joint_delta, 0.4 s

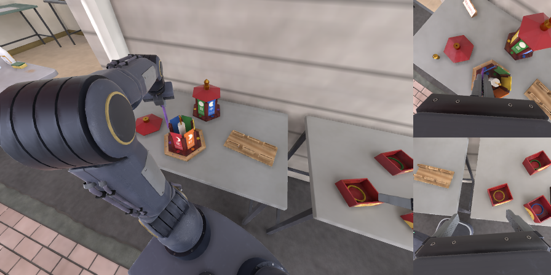R joints 15 -9 -2 106 2 56 -46, 408 -328 279, 46 21 -86, 41 -91 0, 110. L joints -93 17 -132 104 -7 48 7, 361 478 268, 31 31 -90, 70 -72 0, 2. Torso joints 426. Camera 35 42 674, 53 34 -78, 55 -84 0

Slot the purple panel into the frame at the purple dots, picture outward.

L518485519530490458510498
